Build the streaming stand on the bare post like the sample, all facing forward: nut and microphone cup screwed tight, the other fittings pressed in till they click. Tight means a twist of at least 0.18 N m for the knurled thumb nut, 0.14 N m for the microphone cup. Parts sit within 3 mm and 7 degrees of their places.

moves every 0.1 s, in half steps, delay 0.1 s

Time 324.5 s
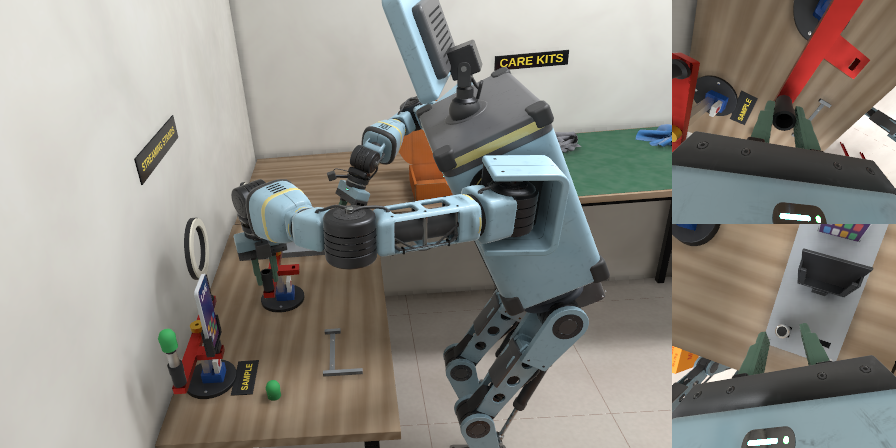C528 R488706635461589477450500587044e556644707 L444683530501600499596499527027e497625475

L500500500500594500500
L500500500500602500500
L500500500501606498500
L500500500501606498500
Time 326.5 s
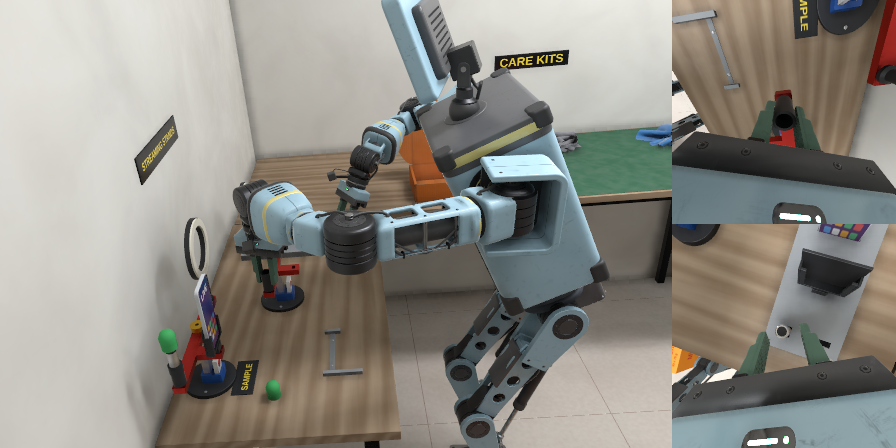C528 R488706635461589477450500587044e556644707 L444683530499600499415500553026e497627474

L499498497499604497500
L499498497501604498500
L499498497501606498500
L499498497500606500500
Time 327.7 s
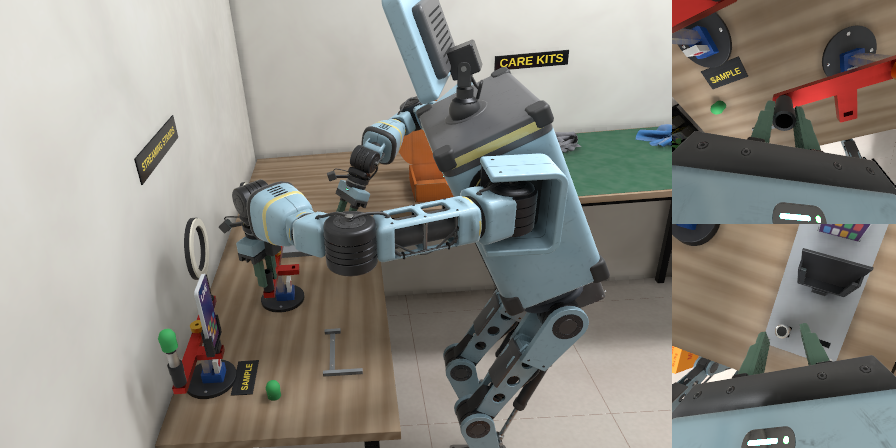C528 R488706635461589477450500587044e556644707 L444683530500600499553500585026e497628474

L498500499
hold
hold
L502500501500476500500
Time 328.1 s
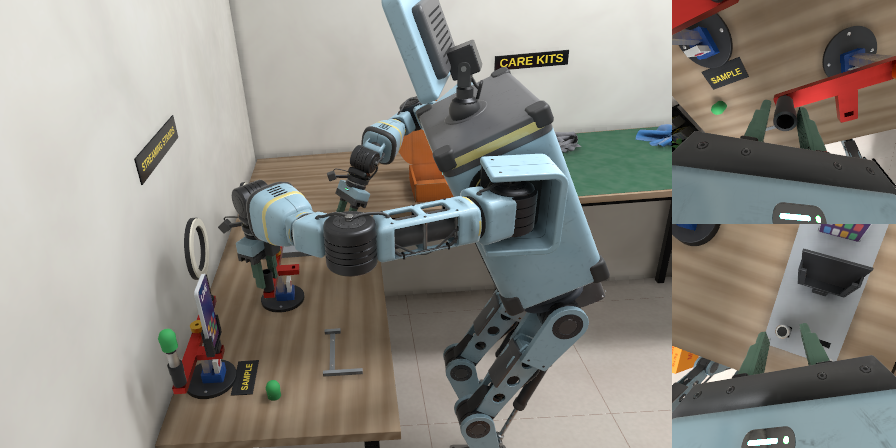C528 R488706635461589477450500587044e556644707 L444683530500600499553501585036e497628474

L500500500500434500500
L500500500500404500500
L500500500500396500500
L500500500500394500500
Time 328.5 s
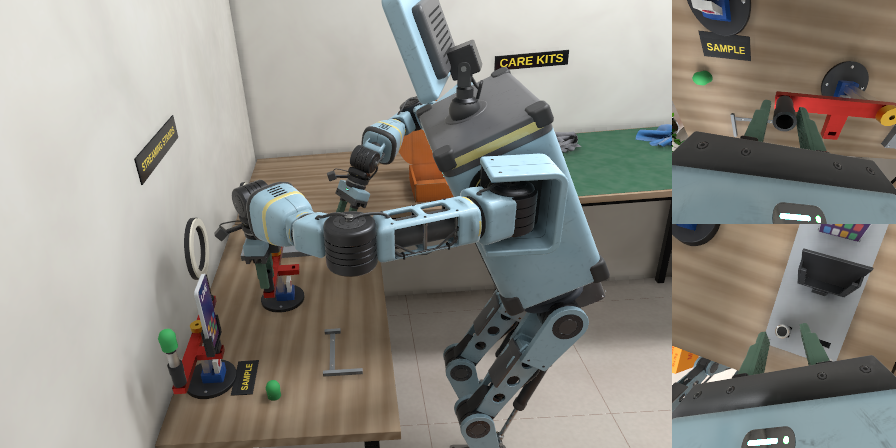C528 R488706635461589477450500587044e556644707 L444683530500600499494501600036e497628474

L500500500500394500500
L500500500499394502500
L500500500497394501500e500492500
L500500500500394500500
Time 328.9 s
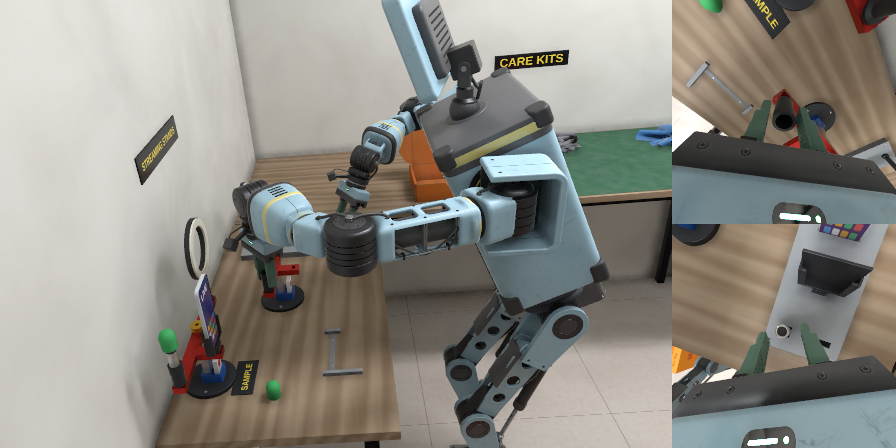C528 R488706635461589477450500587044e556644707 L444683530500600499424501565036e497628474

L500500500500396500500
L501498498500396500500
L500500500500394500500
L500502500499394502500
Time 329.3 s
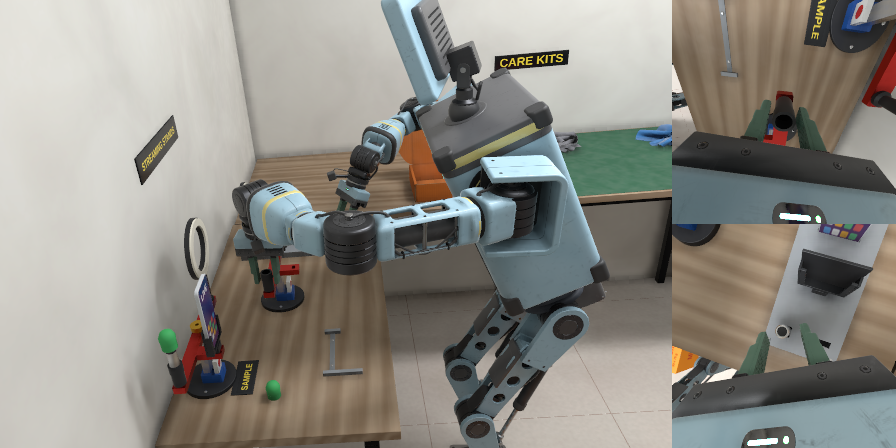C528 R488706635461589477450500587044e556644707 L444683530500600499400500492036e497627474

L500502500499394502500
L500500500500394500500
L500500500500394500500e501492503
L500500500500396500500
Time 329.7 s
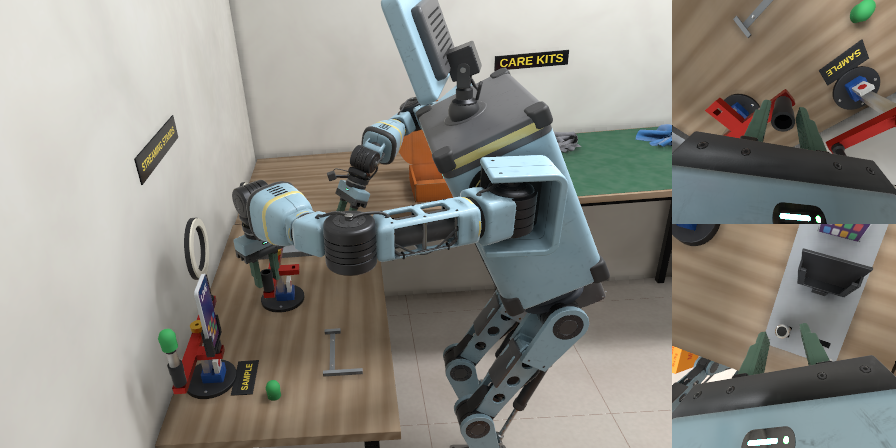C528 R488706635461589477450500587044e556644707 L444683530500600499436499423036e497627474

L500498500499394502500
L500502500498394499500
L500500500500396500500
L500500500499396502500
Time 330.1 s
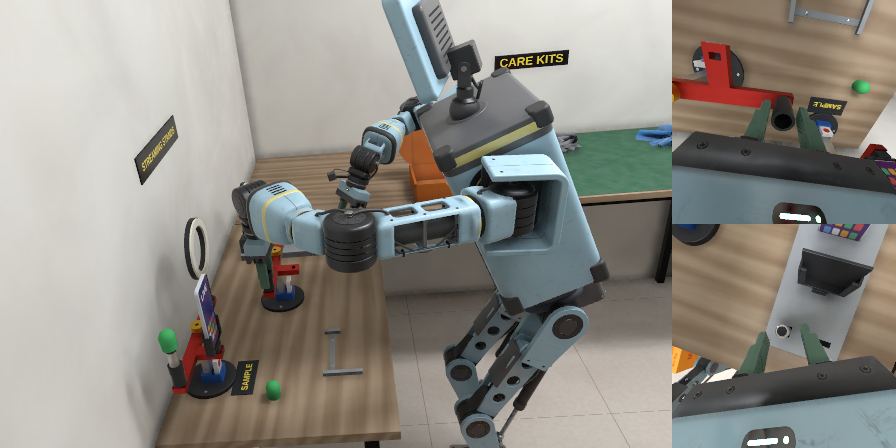C528 R488706635461589477450500587044e556643707 L444683530501600499510499401036e497627475

L500500500499394502500
L500498500500394500500
L500500500500394500500
L500500500498394499500e499494502
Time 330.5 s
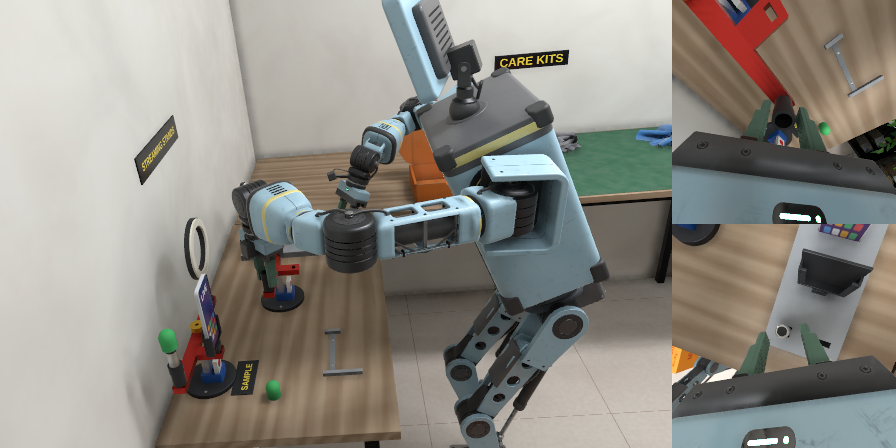C528 R488706635461589477450500587044e556643707 L444683530501600499578499438036e497627474

L500500500498394499500
L500500500499394502500
L500498500499396502500
L500500500500418500500
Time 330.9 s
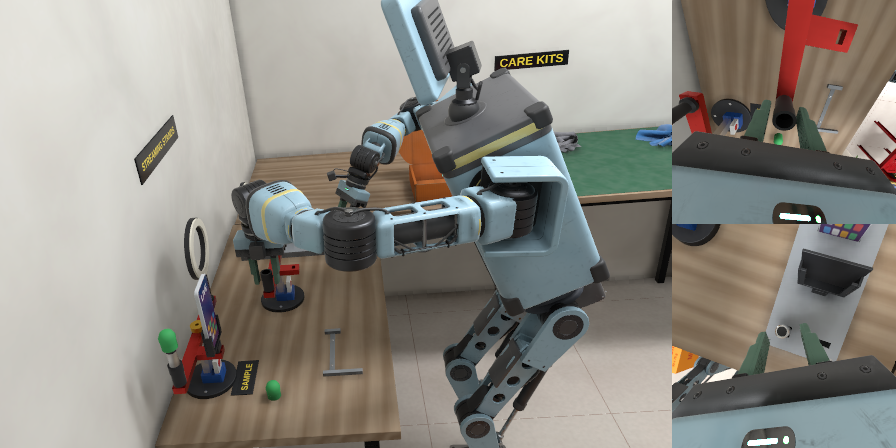C528 R488706635461589477450500587044e556644707 L444683530501600499599500512036e497626474

L500500500500460500500
hold
hold
L500500500500500500464
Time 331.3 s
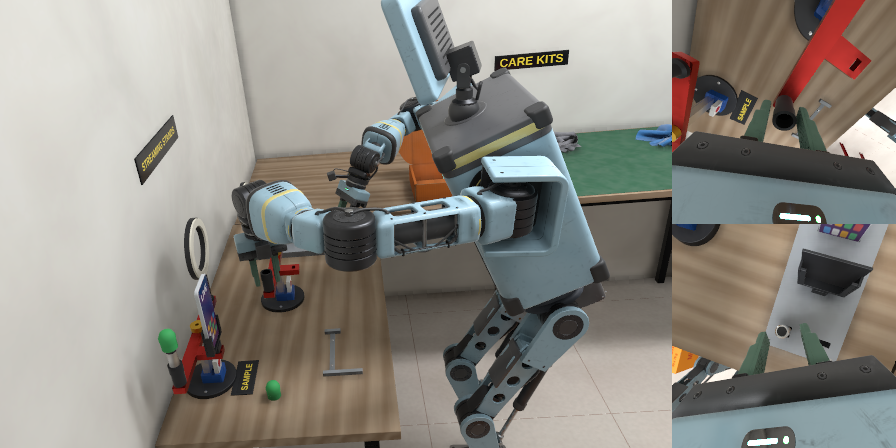C528 R488706635461589477450500587044e556644707 L444683530501600499596500529036e497626474

hold
hold
hold
L500500500500524500500
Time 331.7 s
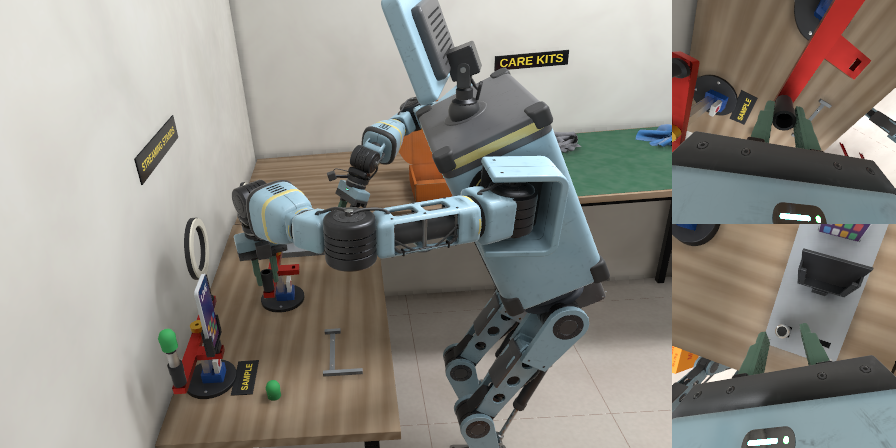C528 R488706635461589477450500587044e556644707 L444683530501600499596500529027e497626474

L500500500500566500500
L500500500501596498500e501494503
L500500500501604498500
L500500500501606498500
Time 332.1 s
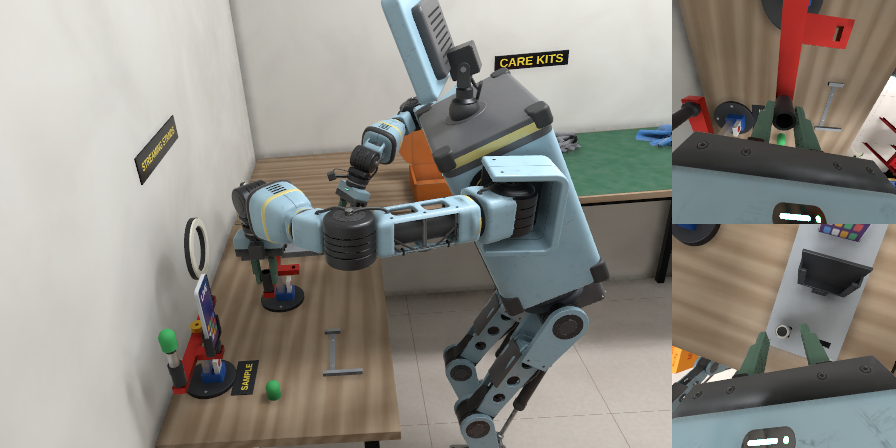C528 R488706635460589477450500587044e556643707 L444683530500600499595499468027e497625475

L500500500501606498500
L500500500501606498500
L501500498500604500500
L501500498500604500500
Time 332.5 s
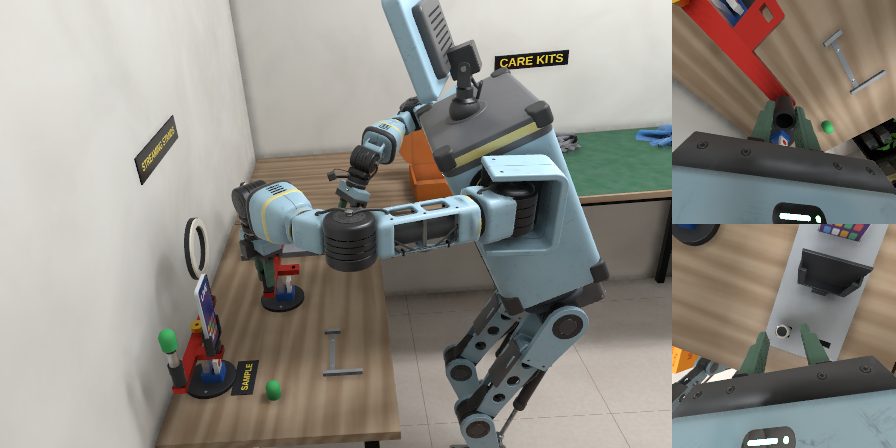C528 R488706635461589477450500587044e556644707 L444683530500600499552499415027e497626475

L501500498499606497500
L501500498499606497500
L501500498500606500500
L501500498500606500500
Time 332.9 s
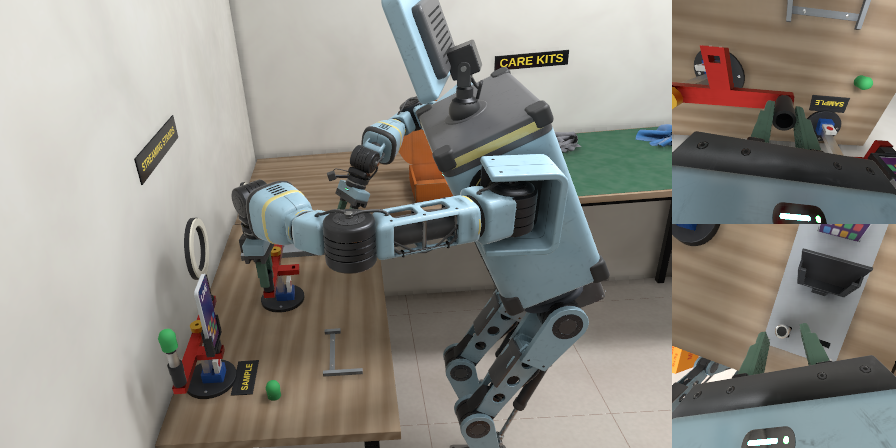C528 R488706635461589477450500587044e556644707 L444683530500600499476499403027e497627475

L502500497501604498500
L502500497501604498500e499494497
L502500497500606500500
L501498496500606500500
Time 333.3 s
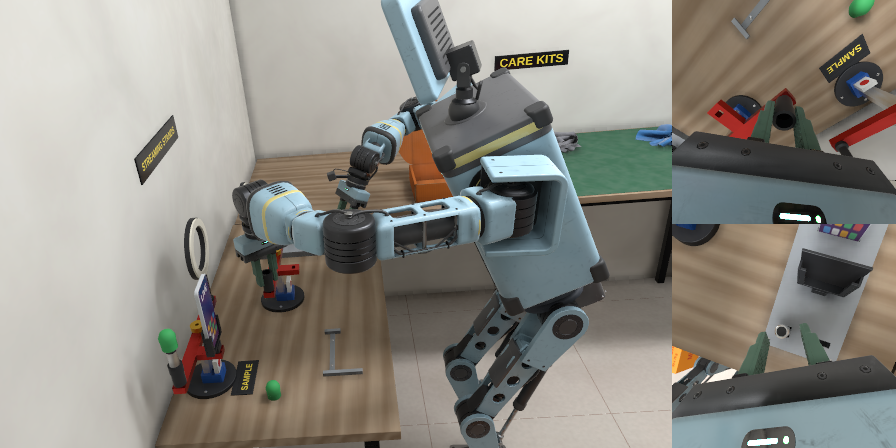C528 R488706635461589477450500587044e556644707 L444683530499600499409499458027e497627474

L501498496499604497500
L501498496500604500500
L501498496500606500500
L499498497501606498500
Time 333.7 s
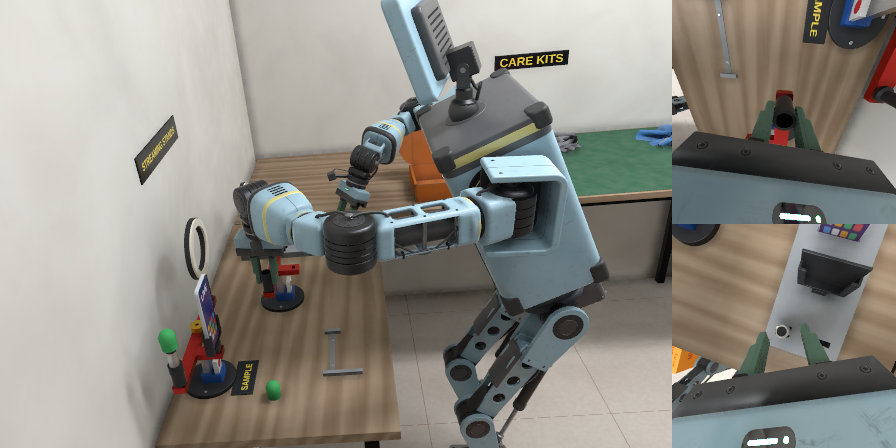C528 R488706635461589477450500587044e556644707 L444683530500600499406500535027e497628474

L499498497501604498500
L498498496500606500500
L498498496500606500500e500494500
L498498496500604500500
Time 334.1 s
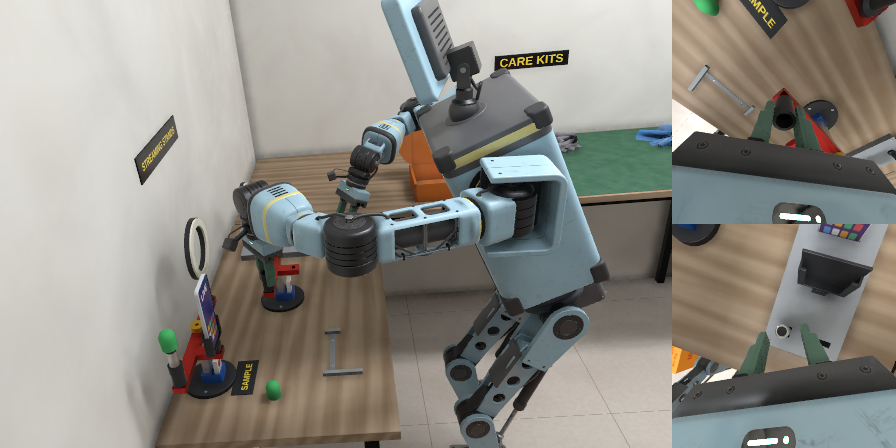C528 R488706635461589477450500587044e556644707 L444683530500600500460500591027e497628474

L498498496500604500500
L498498496500606500500
L498498499501606498500
L498498499501580498500
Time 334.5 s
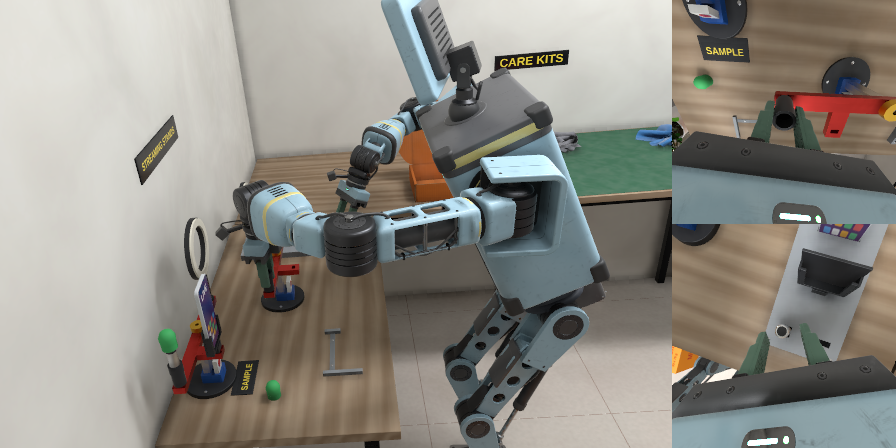C528 R488706635461589477450500587044e556644707 L444683530500600499537500593027e497628474

L498498499500538500500
L498498499500510500500
hold
hold
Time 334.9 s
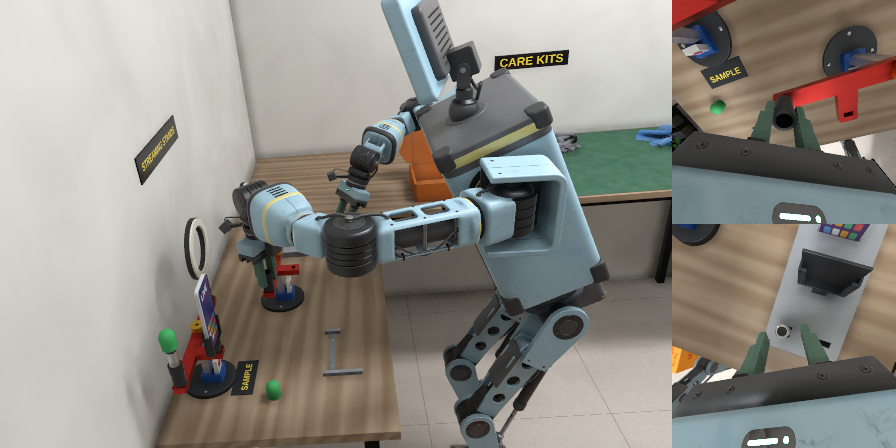C528 R488706635461589477450500587044e556644707 L444683530500600499552501585027e497629474

L498498499500500500510
L498500499
hold
hold
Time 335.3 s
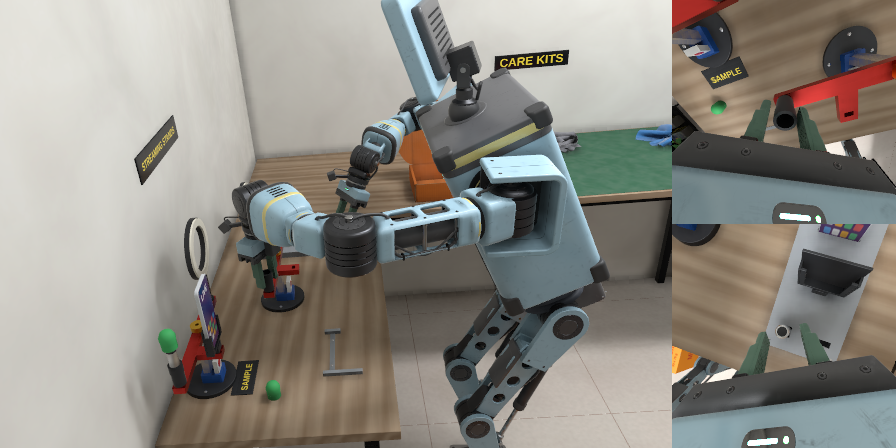C528 R488706635461589477450500587044e556644707 L444683530500600499553501585037e497629474

L500500500500476500500
L500500500500434500500
L500500500500406500500
L500500500500398500500e500494500
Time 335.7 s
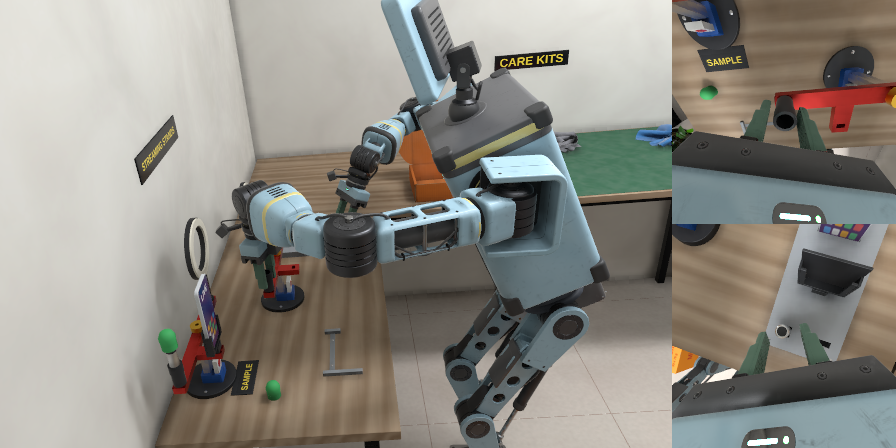C528 R488706635461589477450500587044e556644707 L444683530500600499513501599037e497629474

L500500500499398502500
L500500500499396502500
L500500500500396500500
L500500500500396500500
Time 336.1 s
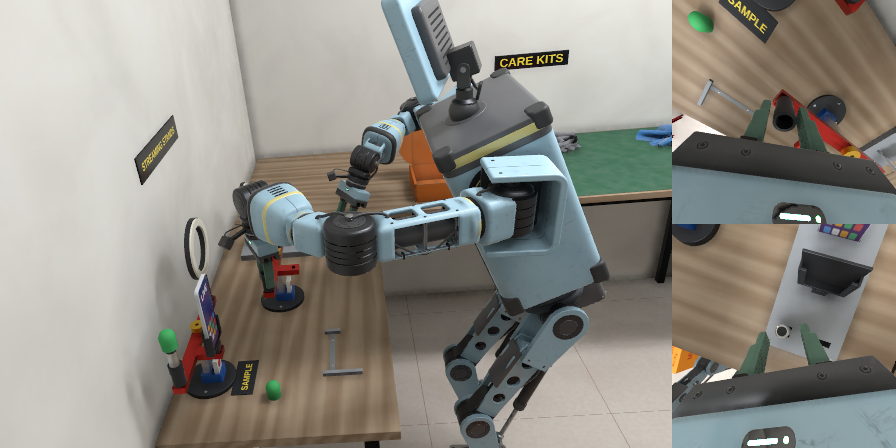C528 R488706635461589477450500587044e556644707 L444683530500600499440501580037e497628474

L500500500500396500500
L500500500500396500500
L500500500500398500500
L500500500499398502500e499492502
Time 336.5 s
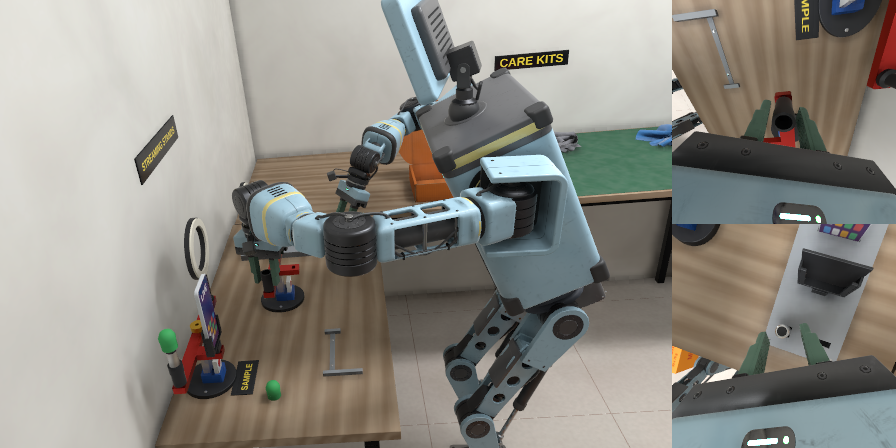C528 R488706635461589477450500587044e556644707 L444683530500600499401500514037e497628474

L500500500499396502500
L500500500500396500500
L500500500500396500500
L500500500500396500500
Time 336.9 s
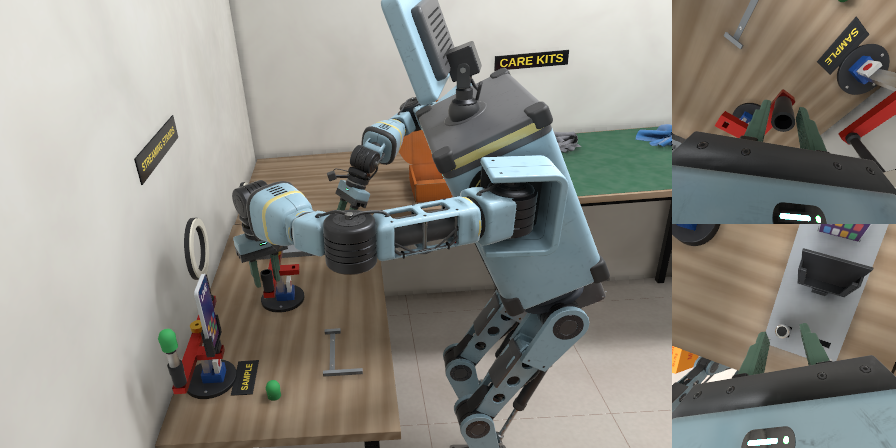C528 R488706635461589477450500587044e556644707 L444683530500600499420499441037e497627474

L500500500499396502500
L500500500497396501500
L500500500500420500500
L500500500500462500500
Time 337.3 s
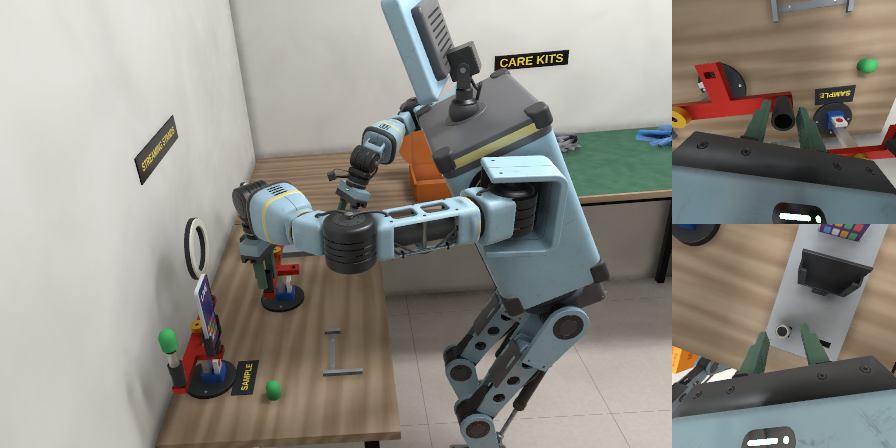C528 R488706635461589477450500587044e556644707 L444683530500600498474498404037e497627475

hold
hold
L500500500500500500463
hold
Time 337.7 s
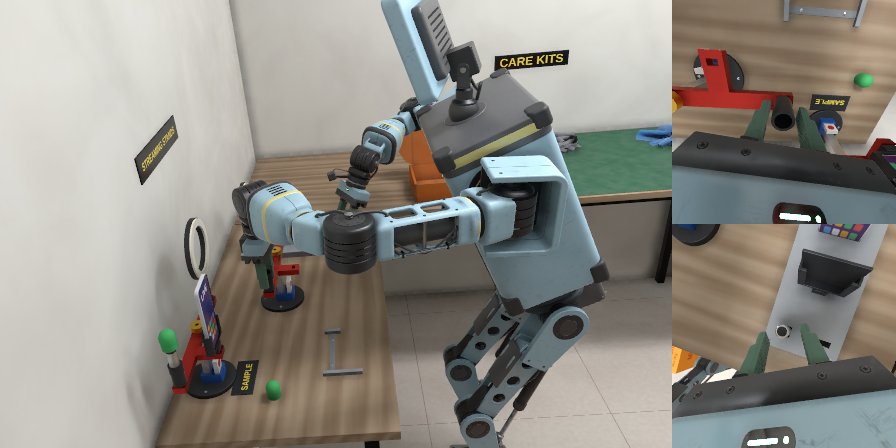C528 R488706635461589477450500587044e556644707 L444683530500600498483498401033e497627475

hold
hold
L499500497500524500500
L499500497500564500500
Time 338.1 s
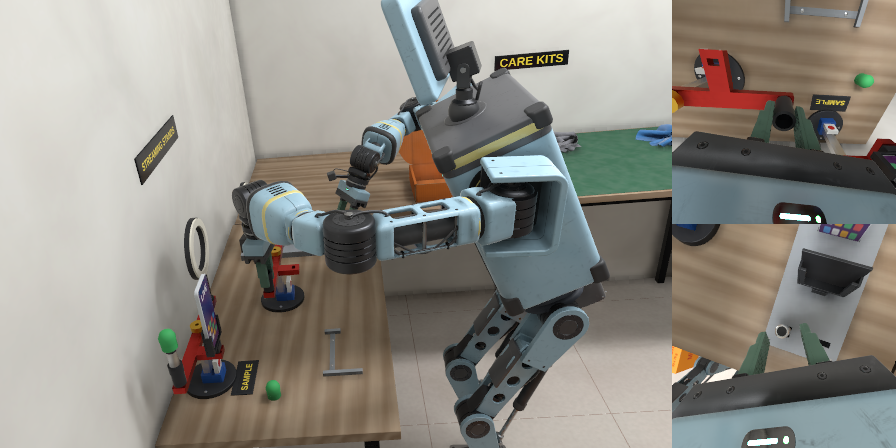C528 R488706635461589477450500587044e556644707 L444683530500600499476499403027e497627475

L499500497500592500500e501496498
L499500497500602500500
L499500497501604498500
L499500497501602498500
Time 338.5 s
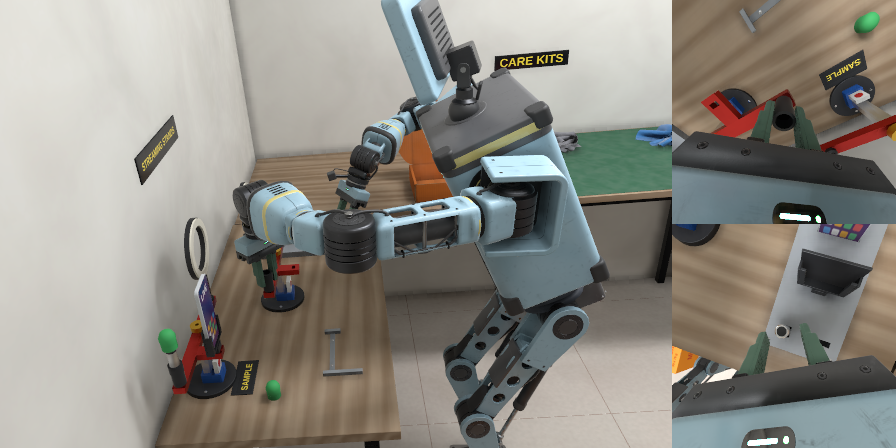C528 R488706635461589477450500587044e556644707 L444683530500600498424499435027e497627474

L499500497501602498500
L499500497501604498500
L499500497501604498500
L499500497501604498500
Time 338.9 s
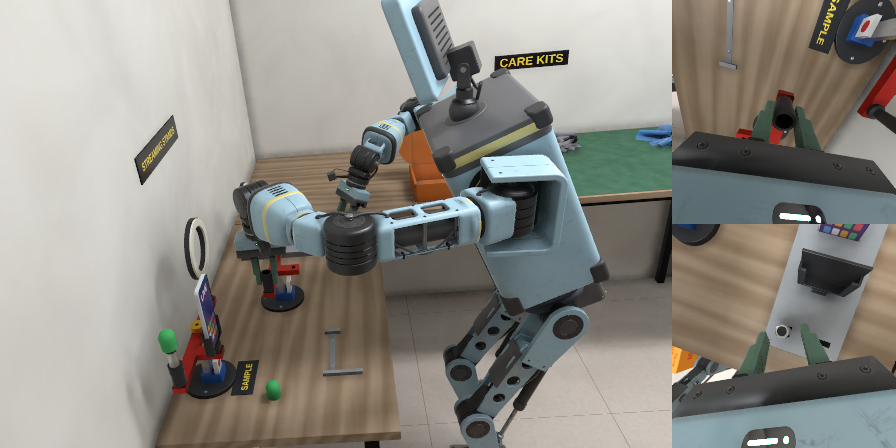C528 R488706635461589477450500587044e556644707 L444683530500600499401500516027e497628474

L499500497501602498500e500494500
L499500497501602498500
L499500497500602500500
L499500497500604500500
